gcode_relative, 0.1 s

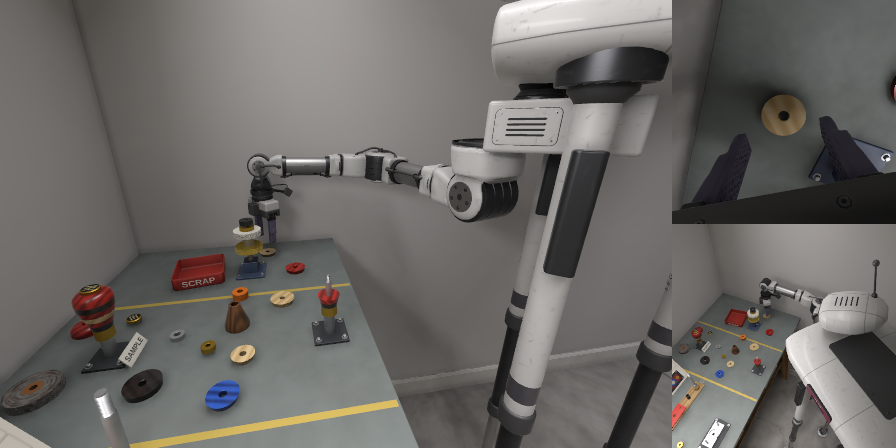R 844 7 67, 0 1 -100, -96 29 0, 66. Base. Camera 192 670 421, 48 -81 -33, -87 -50 -2

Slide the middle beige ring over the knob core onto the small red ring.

G91 G1 X0.4 Y0.1 Z-4.7
